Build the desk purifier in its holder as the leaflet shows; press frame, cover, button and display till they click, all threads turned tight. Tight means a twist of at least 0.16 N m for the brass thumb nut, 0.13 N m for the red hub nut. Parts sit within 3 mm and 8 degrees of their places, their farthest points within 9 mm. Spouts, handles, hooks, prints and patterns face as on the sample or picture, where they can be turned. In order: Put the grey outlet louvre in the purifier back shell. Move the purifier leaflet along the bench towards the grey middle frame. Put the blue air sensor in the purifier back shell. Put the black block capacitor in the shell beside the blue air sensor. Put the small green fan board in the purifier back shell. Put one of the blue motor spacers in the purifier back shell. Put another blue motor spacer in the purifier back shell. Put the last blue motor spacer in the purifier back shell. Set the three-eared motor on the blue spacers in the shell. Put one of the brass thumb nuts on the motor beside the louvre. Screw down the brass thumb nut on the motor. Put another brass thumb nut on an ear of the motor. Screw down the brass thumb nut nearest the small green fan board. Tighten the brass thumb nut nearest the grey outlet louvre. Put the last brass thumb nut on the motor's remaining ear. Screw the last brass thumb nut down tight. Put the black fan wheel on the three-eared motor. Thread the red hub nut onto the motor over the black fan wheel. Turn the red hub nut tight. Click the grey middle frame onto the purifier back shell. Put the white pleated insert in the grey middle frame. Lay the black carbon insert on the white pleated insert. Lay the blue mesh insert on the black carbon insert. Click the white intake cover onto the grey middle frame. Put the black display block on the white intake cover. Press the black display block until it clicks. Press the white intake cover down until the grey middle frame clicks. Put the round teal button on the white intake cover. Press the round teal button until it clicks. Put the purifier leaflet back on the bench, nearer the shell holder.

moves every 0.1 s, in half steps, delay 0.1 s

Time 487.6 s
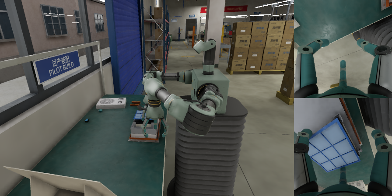C521 R501644540500600500539500408142t500413644i572542646m426543645e507593609 L507624452501600500506500600080t500548646i541476646m459476646e543575393

hold
hold
hold
hold
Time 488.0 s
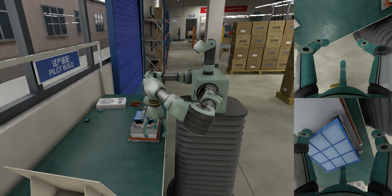C521 R501644540500600500539500408142t500413644i572542646m426543645e507594609 L507624452501600500506500600080t500548646i541476646m459476646e543575393

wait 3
R502498504
hold
hold
R502498504
hold
hold
R502500502
R502506502
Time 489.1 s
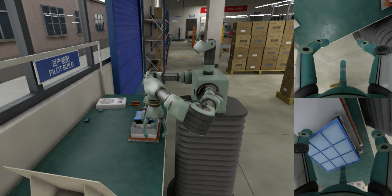C521 R501645540500600500539500408142t500413644i572542646m426543645e508594610 L507624452501600500506500600080t500548646i541476646m459476646e543575393

R502510502498498502500
R502512504
R504512503
R504512501
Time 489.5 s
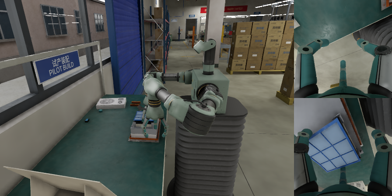C521 R501646540499600500540500408142t500413644i572542646m426543645e508595610 L507624452501600500506500600080t500548646i541476646m459476646e543575393

R504510501
hold
hold
hold
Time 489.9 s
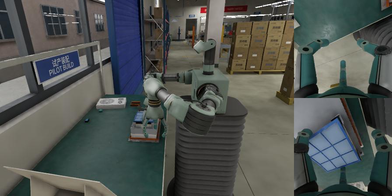C521 R502648540499600500540500408142t500413644i572542646m426543645e508596610 L507624452501600500506500600080t500548646i541476646m459476646e543575393

R502498502
Rt500501500m501499500
Rt500499500m499500500
Rt500498499i502501500m498501499
Rt500497498i503502498m497501498
Rt500496497i504502497m497502497
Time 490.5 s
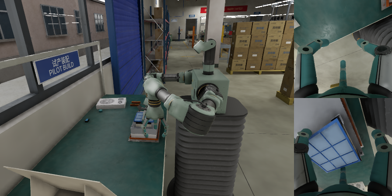C521 R502648540499600500540500408142t500412643i572542646m425543644e508596610 L507624452501600500506500600080t500548646i541476646m459476646e543575393

Rt500495497i507504495m495503497
Rt500497499m497502498
Rt500499500
Rt500501500i501501499
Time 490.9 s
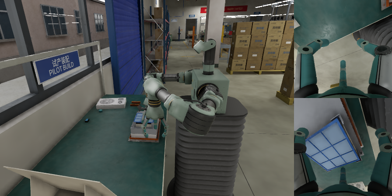C521 R502648540499600500540500408142t500407640i579545641m421546641e508596610 L507624452501600500506500600080t500548646i541476646m459476646e543575393

hold
Rt500501500
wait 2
R503480506
R504462516500498500500t500504503i496497503m504497503
R510456547500484500500t500512506i489494506m511494506
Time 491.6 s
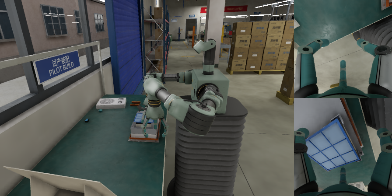C521 R502647541499600500540500408142t500408641i580546641m421546641e508596610 L507624452501600500506500600080t500548646i541476646m459476646e543575393

R516466583500466500500m511494505
R521480620500450500500t500509503i491494503m510494503
R526490644500440500500t500505501i491495501m509494501
R528496658502436500500t500504500i489493500m511493500
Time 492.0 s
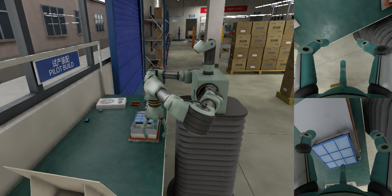C521 R504642554499600499556500417141t500421646i568539646m433539646e512591621 L507624452501600500506500600080t500548646i541476646m459476646e543575393

R530498662502434502500t500504500i489494500m510494500
R530498660502434502500t500507500i489494500m510494500
R530498660502434502500t500510500i489494500m511494500
R530498660502434500500t500510500i489493500m511494500
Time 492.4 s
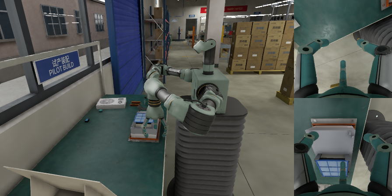C521 R508642580498600500582501443116t500428647i555532646m446531647e528587644 L507624452501600500506500600080t500548646i541476646m459476646e543575393

R530498662502434500500t500509500i489493500m511494500
R530498662502432502500t500509500i489494500m510494500
R530498662500432502500t500509500i495497500m504497500
R530500660500432502500t500510500i496498500m504498500
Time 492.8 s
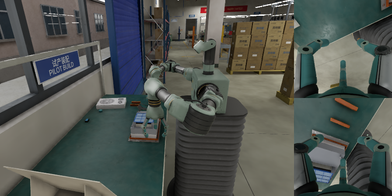C521 R512642603498600500596502472091t500439647i543525646m457525647e551584662 L507624452501600500506500600080t500548646i541476646m459476646e544575393

R530502660500434502500t500510500
R528508660502432502500t500510500
R528514660502432502500t500500499i496498500m504498500
R528518660502432502500t500503500i491495499m508495499
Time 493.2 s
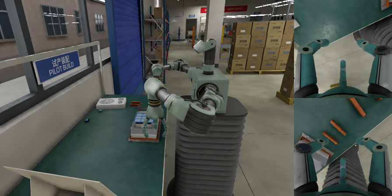C521 R517643632497600498599503514076t500452647i539523646m461523647e575585671 L507624452501600500506500600080t500548646i541476646m459476646e543575393

R530518658502432502500i499499500m501499500
R530518660500432502500t500508500i495497499m505497499
R530518658500432502500t500502500i504502500m496502500
R528518658500432502500
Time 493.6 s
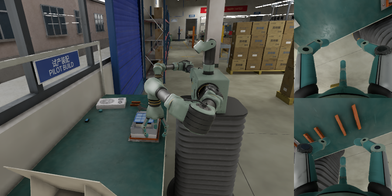C521 R521646658497600497587504550066t500456646i534520646m466520646e590588674 L507624452501600500506500600080t500548646i541476646m459476646e543575393

R528518658502432502500t500499500i504503501
R528518658502432502500
R530518658500432502500
R529518654500432502500
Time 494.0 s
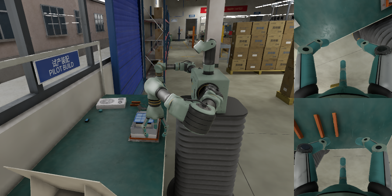C521 R525650684498600496562505578072t500455646i538522647m462522646e596590674 L507624452501600500506500600080t500548646i541476646m459476646e543575393

R526516646500436502500
R523512622502446502500e451490498 Le496500502
R517508593502460502500
R511502555502476502500
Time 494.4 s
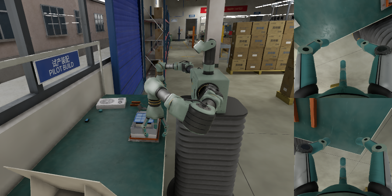C521 R529653707499600494533506594072t500455646i538523647m462522646e591590674 L507624452501600500506500600080t500548646i541476646m459476646e543575393

hold
hold
R502496500502498500500
R502496498
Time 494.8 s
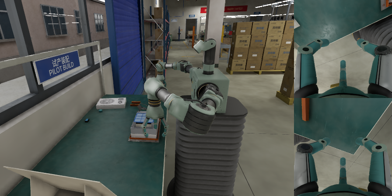C521 R530654713498600494525506597072t500455646i538523647m462522646e587589673 L507624452501600500506500600080t500548646i541476646m459476646e543575393

hold
B500499503
B498494510
B496488522
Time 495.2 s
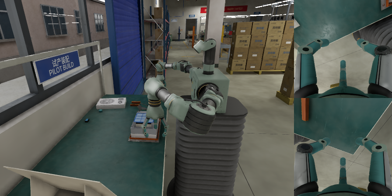C521 R529653712499600495525505597072t500455646i538523647m462522646e587589673 L507624452501600500506500600080t500548646i541476646m459476646e543575393

B493481534
B491475545
B490469555
B489464564
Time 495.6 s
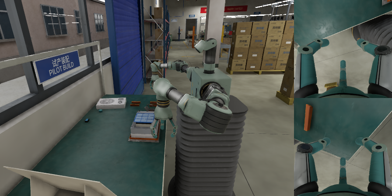C521 R517653712499600495516505599073t500455646i538523647m462522646e578589679 L517624450501600500497500600080t500548646i541476646m459476646e559575395

B488460571
B487456577
B486454581
B486453584
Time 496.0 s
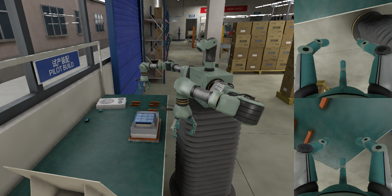C521 R484653707500600495494505600073t500455646i538523647m462522646e554589687 L543624452501600500475500597080t500548646i541476646m459476646e591575405

B486453584
B486454582
B487456579
B488458574
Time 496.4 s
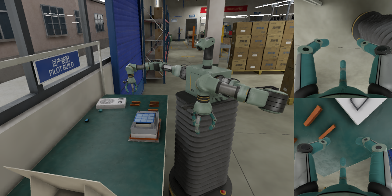C521 R453654694502600495471505596073t500455646i538523647m462522646e525589691 L569624460500600500453500588080t500548646i541476646m459476646e627575426

B489462568
B489467559
B491472550
B492478539
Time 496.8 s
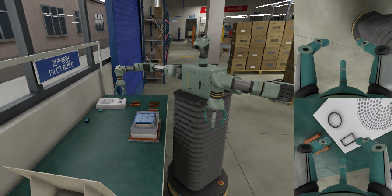C521 R430654679503600495454505588073t500455646i538523647m462522646e501589688 L588624471500600500438500578080t500548646i541476646m459476646e653575449

B495485528
B497492516
hold
hold
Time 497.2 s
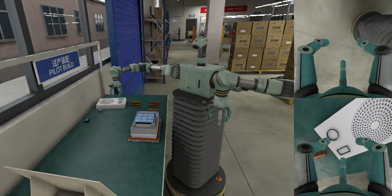C521 R422654672503600496447505585073t500455646i538523647m462522646e490588686 L594624475500600500432500573080t500548646i541476646m459476646e663575460

hold
hold
hold
hold
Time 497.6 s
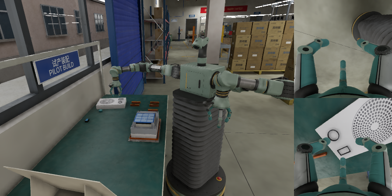C521 R423653672503600496447505585073t500455646i538523647m462522646e490589686 L595624475500600501432500573080t500548646i541476646m459476646e663575460

hold
hold
hold
R503496500500514500500
R504498501500530500500
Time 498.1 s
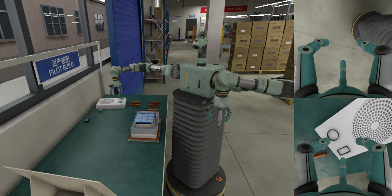C521 R422653672503600496448505585073t500455646i538523647m462522646e490589686 L594624475500600500432500573080t500548646i541476646m459476646e663575460

R504498501500554500500
R504498501500570500500
R504498501500582500500
R504498501500588500500
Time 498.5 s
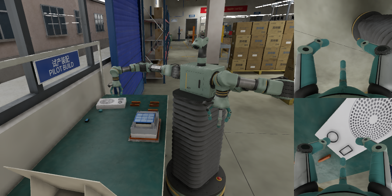C521 R423654672502600495464505593073t500455646i538523647m462522646e491589687 L594624475500600500432500573080t500548646i541476646m459476646e663575460

R504498501500590500500
R504500501500592500500
R504500501500592500500
R504498501500592500500
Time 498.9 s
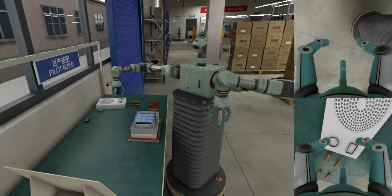C521 R423654672500600495518505598073t500455646i538523647m462522646e492589689 L594624475500600500432500573080t500548646i541476646m459476646e663575460

R506498499500590500500
R506498499502590501500
R504500501502590501500
R504500501500590500500
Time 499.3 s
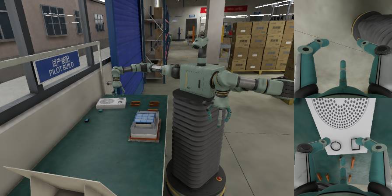C521 R423654672497600496559505580073t500455646i538523647m462522646e494590690 L594624475500600500432500573080t500548646i541476646m459476646e663575460

R504500501500592500500
R503498500499590502500
R503498500500582500500
R503500500500570500500
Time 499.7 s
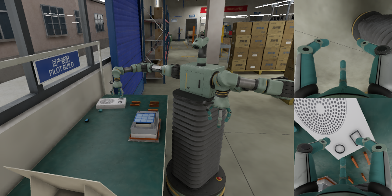C521 R423655672495600498594505535073t500455646i538523647m462522646e494590691 L594624475500600500432500573080t500548646i541476646m459476646e663575460

R506508499500548500500
R506518499
R504516501500510500500
R504510501
